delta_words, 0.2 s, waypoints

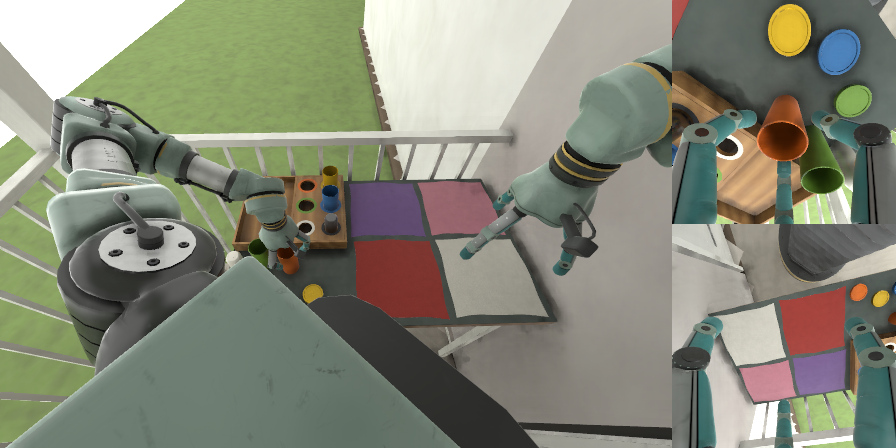R 293 361 240, 0 100 0, -75 0 66, 142, tips 0 -82 147, 71 41 147, -71 41 147. L -138 609 363, 2 100 5, -32 5 -95, 71, tips 0 44 146, 38 -22 146, -37 -21 146. Base. Head 41 53. Camera 702, 0 80 60, 100 0 0

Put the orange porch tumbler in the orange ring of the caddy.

R right 0 tipaway 0 L down 5 tipaway 0 open 1t500500500i500500500m500500500 B500500500 E499500
